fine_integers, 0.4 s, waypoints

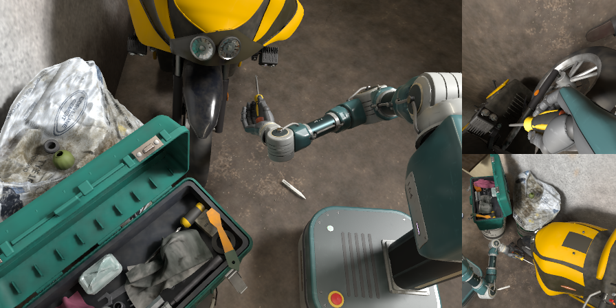R 394 -401 526, 25 -96 12, 22 -7 -97, 17, tips 16 29 124, 21 64 125, 4 58 124, -12 58 122, -28 60 110. Camera 434 270 1361, 3 -50 -86, -100 -6 0
39354,-40074,52640,-513,18853,-20754,1746,1563,2884,12377,2121,6424,12509,399,5837,12358,-1214,5801,12173,-2791,6047,10957

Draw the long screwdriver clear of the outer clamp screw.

39153,-37952,52680,-550,18825,-20799,326,1847,6178,10982,2057,4483,11810,487,5202,12104,-1215,5796,12175,-2785,6045,10959
